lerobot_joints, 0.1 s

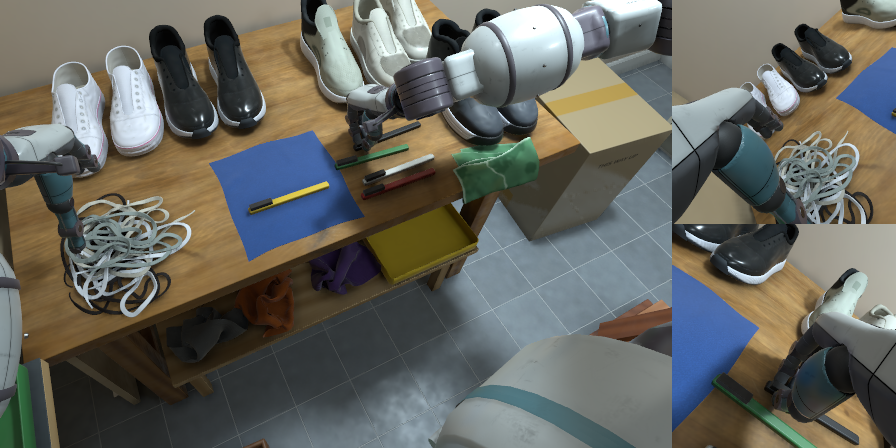R joints 106 50 -95 118 32 -74 87, 713 -156 784, 5 -1 -100, 99 -12 5, 6, tips 22 44 153, 29 71 154, 6 71 154. L joints 72 61 -26 109 70 -78 6, 730 370 963, 0 1 -100, -90 43 1, 119, tips 22 14 152, 30 -130 154, 6 -130 154. Torso joints 380. Base. Camera 196 320 1495, 44 -35 -83, -60 -80 1
{"right_j1.pos": 105.8, "right_j2.pos": 50.0, "right_j3.pos": -95.3, "right_j4.pos": 118.0, "right_j5.pos": 32.4, "right_j6.pos": -74.1, "right_j7.pos": 86.5, "right_grip.pos": 5, "right_thumb_x.pos": 21.8, "right_thumb_y.pos": 44.2, "right_thumb_z.pos": 152.9, "right_index_x.pos": 29.5, "right_index_y.pos": 71.3, "right_index_z.pos": 154.3, "right_middle_x.pos": 5.7, "right_middle_y.pos": 70.7, "right_middle_z.pos": 154.5, "left_j1.pos": 72.4, "left_j2.pos": 60.8, "left_j3.pos": -26.0, "left_j4.pos": 108.5, "left_j5.pos": 69.8, "left_j6.pos": -77.5, "left_j7.pos": 5.8, "left_grip.pos": 100, "left_thumb_x.pos": 21.6, "left_thumb_y.pos": 13.5, "left_thumb_z.pos": 151.9, "left_index_x.pos": 29.9, "left_index_y.pos": -129.6, "left_index_z.pos": 153.6, "left_middle_x.pos": 5.8, "left_middle_y.pos": -130.2, "left_middle_z.pos": 154.5, "t1.pos": 380.2, "forward.pos": 0.0, "left.pos": 0.0, "turn_left.pos": 0.0}

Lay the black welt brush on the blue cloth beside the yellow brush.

{"right_j1.pos": 105.8, "right_j2.pos": 50.0, "right_j3.pos": -95.3, "right_j4.pos": 118.0, "right_j5.pos": 32.4, "right_j6.pos": -74.1, "right_j7.pos": 86.5, "right_grip.pos": 0, "right_thumb_x.pos": 22.6, "right_thumb_y.pos": 57.7, "right_thumb_z.pos": 148.6, "right_index_x.pos": 29.5, "right_index_y.pos": 63.2, "right_index_z.pos": 151.3, "right_middle_x.pos": 5.8, "right_middle_y.pos": 65.8, "right_middle_z.pos": 152.5, "left_j1.pos": 72.4, "left_j2.pos": 60.8, "left_j3.pos": -26.0, "left_j4.pos": 108.5, "left_j5.pos": 69.8, "left_j6.pos": -77.5, "left_j7.pos": 5.7, "left_grip.pos": 100, "left_thumb_x.pos": 21.6, "left_thumb_y.pos": 13.5, "left_thumb_z.pos": 151.9, "left_index_x.pos": 29.9, "left_index_y.pos": -129.6, "left_index_z.pos": 153.6, "left_middle_x.pos": 5.8, "left_middle_y.pos": -130.2, "left_middle_z.pos": 154.5, "t1.pos": 380.2, "forward.pos": 0.0, "left.pos": 0.0, "turn_left.pos": 0.0}
